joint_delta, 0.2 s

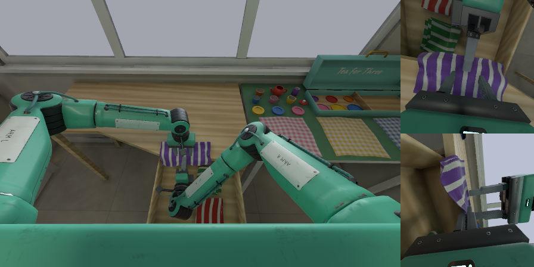R joints 64 -8 -136 92 -11 -114 42, 483 72 747, 100 0 -7, 7 1 100, 3. L joints 79 27 -107 102 77 -72 -102, 509 77 769, -3 0 -100, 0 100 0, 55. Torso joints 618. Base. Head 0 52. Camera 130 1 1402, 61 0 -79, 0 -100 0

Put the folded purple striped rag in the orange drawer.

R500500500500500500500499 L503495508477515498476495
